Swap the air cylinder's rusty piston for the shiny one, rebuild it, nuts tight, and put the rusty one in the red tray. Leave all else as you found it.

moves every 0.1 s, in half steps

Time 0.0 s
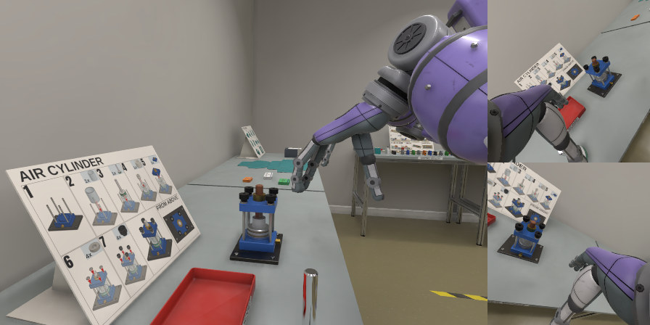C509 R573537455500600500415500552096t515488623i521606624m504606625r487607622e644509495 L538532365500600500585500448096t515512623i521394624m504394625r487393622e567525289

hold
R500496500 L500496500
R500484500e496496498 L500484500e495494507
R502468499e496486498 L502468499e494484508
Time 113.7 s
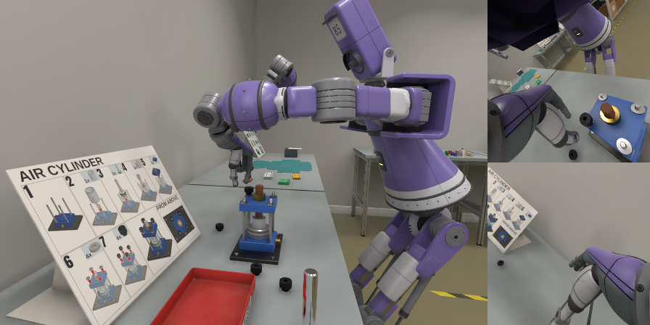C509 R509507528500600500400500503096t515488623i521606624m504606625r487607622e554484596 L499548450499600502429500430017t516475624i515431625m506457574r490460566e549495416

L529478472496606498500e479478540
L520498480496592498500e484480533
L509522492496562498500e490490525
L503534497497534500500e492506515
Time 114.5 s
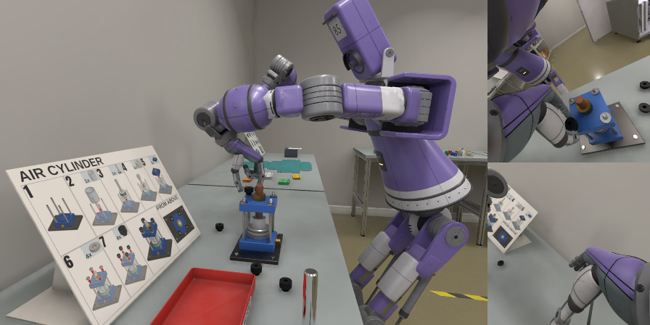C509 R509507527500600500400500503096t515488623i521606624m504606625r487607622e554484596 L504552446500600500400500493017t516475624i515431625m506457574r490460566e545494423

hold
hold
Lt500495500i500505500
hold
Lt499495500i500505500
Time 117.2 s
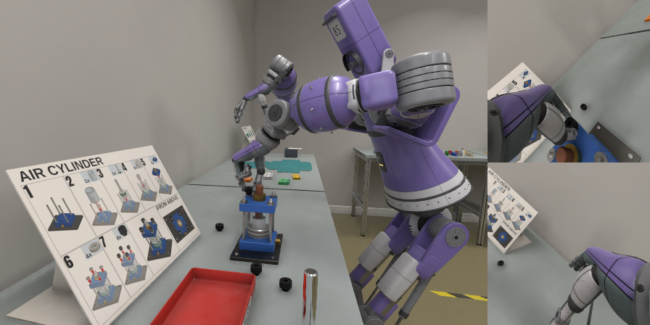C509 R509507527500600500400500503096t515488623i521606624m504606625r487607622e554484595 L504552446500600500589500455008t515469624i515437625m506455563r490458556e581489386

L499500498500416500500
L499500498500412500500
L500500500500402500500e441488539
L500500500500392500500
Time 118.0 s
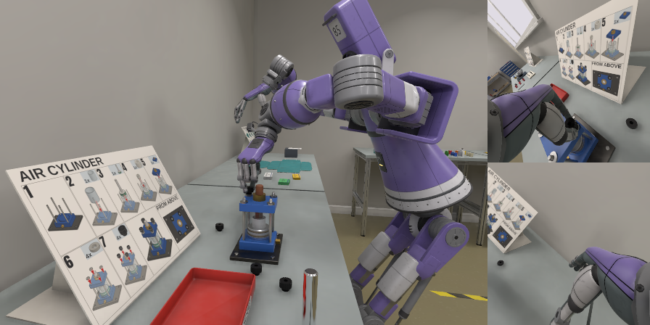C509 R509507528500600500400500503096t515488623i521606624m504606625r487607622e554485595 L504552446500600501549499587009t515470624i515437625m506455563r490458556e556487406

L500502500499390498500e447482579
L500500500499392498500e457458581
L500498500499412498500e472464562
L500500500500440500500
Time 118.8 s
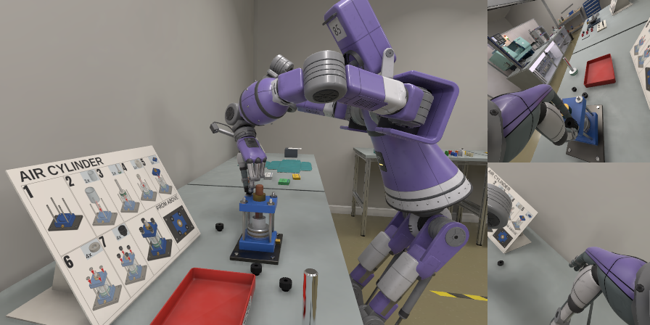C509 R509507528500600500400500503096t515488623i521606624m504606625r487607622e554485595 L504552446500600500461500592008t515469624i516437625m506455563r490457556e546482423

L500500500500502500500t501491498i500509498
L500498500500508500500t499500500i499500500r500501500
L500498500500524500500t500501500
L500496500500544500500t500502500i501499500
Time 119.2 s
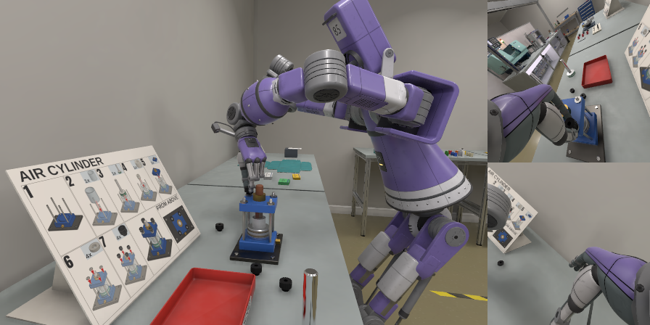C509 R509507527500600500400500503096t515488623i521606624m504606625r487607622e554485595 L504552446500600500469500595011t515471624i515435625m506455563r490458556e547481422

L500494500500572500500t500502500i501499500e523476469
L502492499500596500500t499502500i500498500
L502494499500610500500t500503500i500498500
L502498499500612500500t500502500e556490427
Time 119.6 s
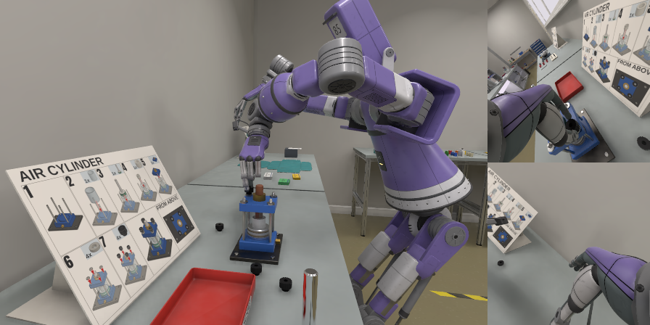C509 R509507528500600500400500503096t515488623i521606624m504606625r487607622e554484595 L504550446500600500535500594015t515474624i516433626m506455563r490458556e554477412

L500500500500612500500m500501505r500501504
L501500502503610500500i500499500m500502507r500502506e573526417
L500500500503608500500i499499500m500501507r500501507
L500500497501608502500m500500505r500501505
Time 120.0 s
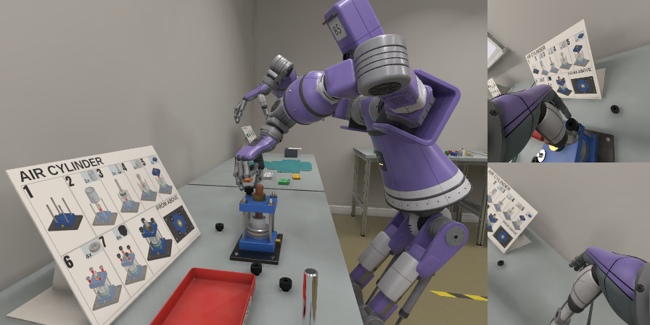C509 R509507528500600500400500503096t515488623i521606624m504606625r487607622e554485595 L504550446501600500593500536016t515475624i516431626m506457570r490460562e569481395

L499500498501602502500m500499503r500500504
L499500498503592500500m500500502e552512468
L499500498502584499500m500500502
L499498498503576500500
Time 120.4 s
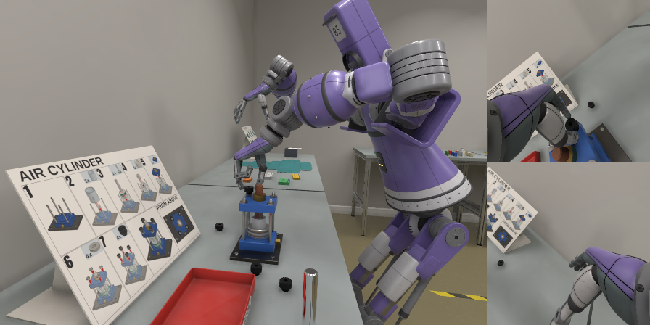C509 R509507528500600500400500503096t515488623i521606624m504606625r487607622e554485595 L504551446500600499594499466016t515475624i515431626m506457573r490460566e580484388

L499498498503572500500
L497500497502572499500
L496500498500574500500
L497500500501576502500
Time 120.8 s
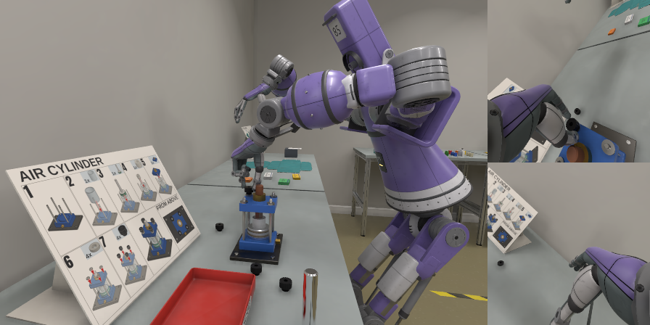C509 R509507527500600500400500503096t515488623i521606624m504606625r487607622e554485595 L504550446500600499562499422016t515475624i515431626m507457574r490460566e579487388

L500500500500582500500
L500500500500598500500
L498502501502610499500e424510556
L498502501500610500500
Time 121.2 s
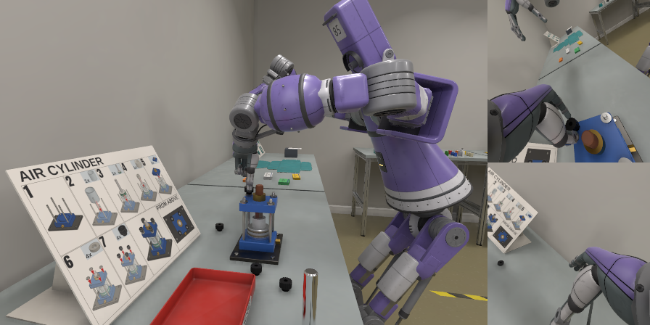C509 R509507527500600500400500503096t515488623i521606624m504606625r487607622e554485595 L504550446500600500506500400016t515475624i515431626m507457574r490460566e566491396

L498500501500610500500
L501502502499612498500e426504586
L500502500497612500500
L500506500496610501500
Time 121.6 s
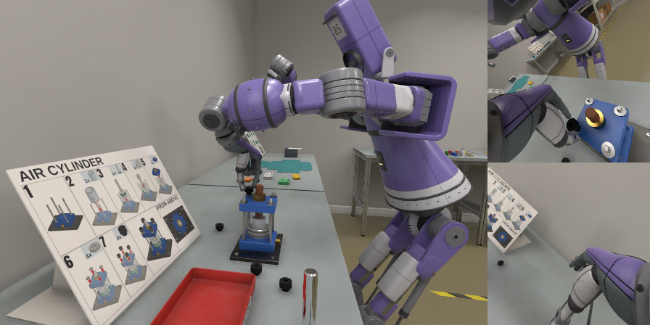C509 R509507527500600500400500503096t515488623i521606624m504606625r487607622e554484595 L504550446499600502429501429016t515475624i515431626m507457574r490460566e551492413

L500508500494600500500e462498568
L499506498496580501500e476488548
L499502498497550500500
L500502497497524500500
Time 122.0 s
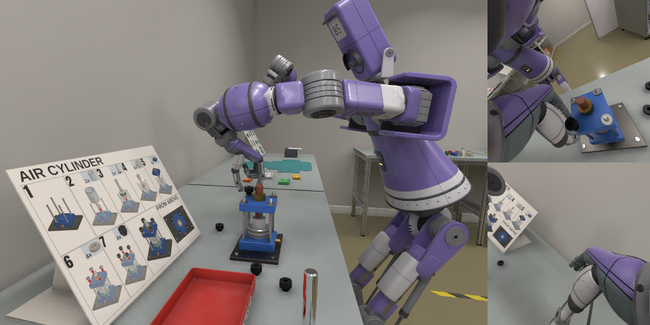C509 R509507528500600500400500503096t515488623i521606624m504606625r487607622e554484595 L504552446500600501400500491016t515475624i515431626m507457574r490460566e545492423

hold
hold
hold
Lt500495500i500506500
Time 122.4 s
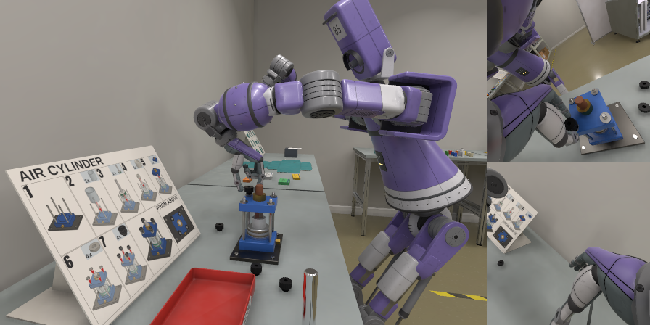C509 R509507527500600500400500503096t515488623i521606624m504606625r487607622e554484595 L504552446500600500400500494016t515475624i515431626m507457574r490460566e545492423

hold
Lt500495500i501506500
Lt500499499i500503499
Lt500495499i501508498m500500499r500500499
Lt501490497i502511496m500500497r500500497
L500500500500490500500t501488497i502513496
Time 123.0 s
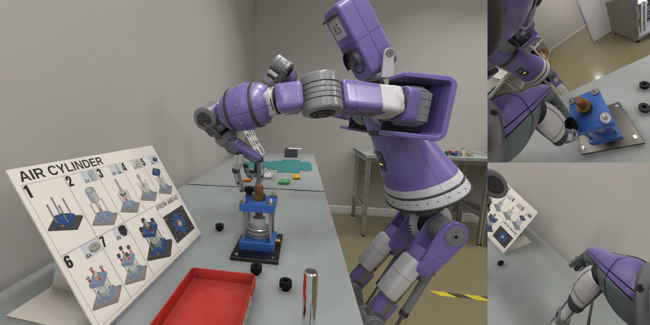C509 R509507528500600500400500503096t515488623i521606624m504606625r487607622e554485595 L504552446500600500400500494010t515471624i515435626m507457573r490460564e545492423

L500500500500468500500m500500497r500500497
L500500500500442500500t500493498i501509498m500500497r500500497
L499500498500414500500t501495499i501507499m500500497e523502453
L499498498500396500500t502494498i501507498m500500497r500500497
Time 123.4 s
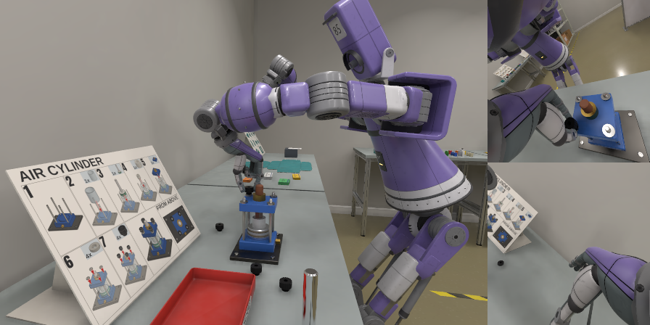C509 R509507528500600500400500503096t515488623i521606624m504606625r487607622e554485595 L504552446500600500411500454009t514470624i516436626m507457569r490460561e548492417

L500498500500388500500t503493499i501509498m500500497
L500500500501390502500t503492498i501510497m500500497r500499498e566494415
L499500498501390502500t502491498i501511497m500500497r500499498
L499500498501388502500t502490497i501512496m500499498
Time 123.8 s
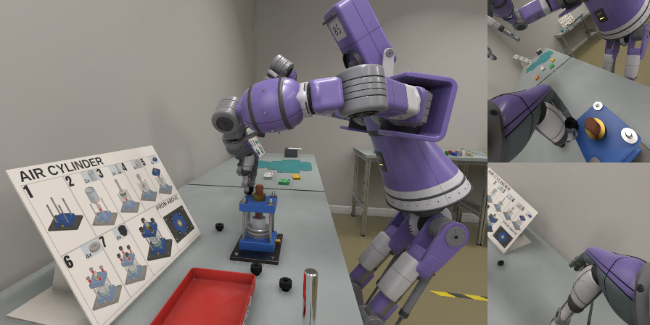C509 R509507528500600500400500503096t515488623i521606624m504606625r487607622e554485595 L504552446500600499475499403009t515470624i516436625m507457565r490459558e561492400

L500500497501386502500r500499498e581486434
L500500497501394502500m500499499
L500498500503410503500
L500498500503420503500
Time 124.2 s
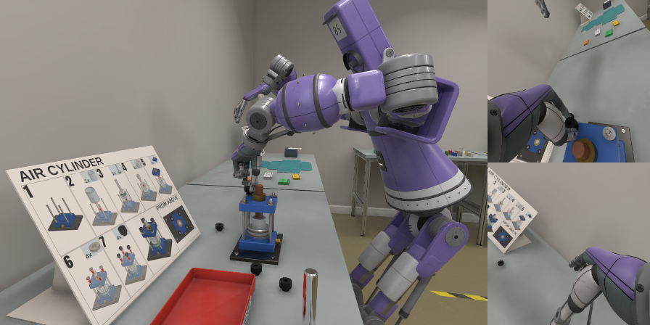C509 R509507528500600500400500503096t515488623i521606624m504606625r487607622e554485595 L504552446500600499551499414009t516470624i515436625m507455563r490458556e576489389

L500500500501428502500
L500500500500432500500
Re502500499 L500500500500432500500e509510495
L500500500500428500500
